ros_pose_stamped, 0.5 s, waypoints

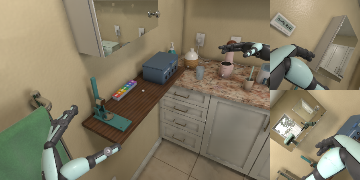R 306 -268 343, 61 79 4, 79 -60 -14, 78, tips 13 -10 103, 16 89 104, 3 72 103. L 438 206 372, -3 -100 4, -91 1 -41, 81, tips 13 10 103, 18 -89 104, 3 -89 105. Camera 249 319 586, 51 -64 -57, -82 -56 -10
right_pose: {position: {x: 0.3059, y: -0.2681, z: 0.3427}, orientation: {x: -0.641, y: -0.262, z: -0.622, w: 0.364}}
right_gripper: {position: 0.0784}
right_thumb: {thumb_x: 0.0126, thumb_y: -0.0103, thumb_z: 0.1033}
right_index: {index_x: 0.0161, index_y: 0.0890, index_z: 0.1042}
right_middle: {middle_x: 0.0032, middle_y: 0.0724, middle_z: 0.1035}
left_pose: {position: {x: 0.4381, y: 0.2057, z: 0.3717}, orientation: {x: 0.368, y: -0.588, z: 0.601, w: 0.398}}
left_gripper: {position: 0.0806}
left_thumb: {thumb_x: 0.0127, thumb_y: 0.0102, thumb_z: 0.1033}
left_index: {index_x: 0.0178, index_y: -0.0890, index_z: 0.1043}
left_middle: {middle_x: 0.0034, middle_y: -0.0894, middle_z: 0.1053}

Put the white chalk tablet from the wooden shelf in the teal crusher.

right_pose: {position: {x: 0.3058, y: -0.2678, z: 0.3430}, orientation: {x: -0.641, y: -0.263, z: -0.623, w: 0.364}}
right_gripper: {position: 0.0610}
right_index: {index_x: 0.0138, index_y: 0.0890, index_z: 0.1043}
right_middle: {middle_x: 0.0048, middle_y: 0.0358, middle_z: 0.0635}
left_pose: {position: {x: 0.4381, y: 0.2057, z: 0.3718}, orientation: {x: 0.368, y: -0.588, z: 0.601, w: 0.398}}
